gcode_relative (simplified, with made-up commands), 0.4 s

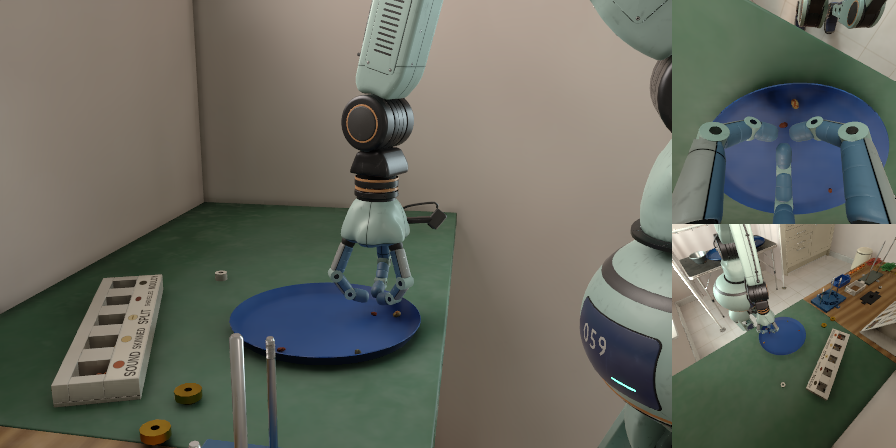R 303 -204 27, 1 0 -100, 49 87 1, 15, tips 0 -16 133, 14 7 133, -14 8 132. Base. Camera 523 631 363, -19 -95 -25, -98 20 0

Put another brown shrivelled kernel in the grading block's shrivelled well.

G91 G1 X-0.7 Y-0.1 Z-5.0 A0.1 B0.2 C-0.8 S15.1
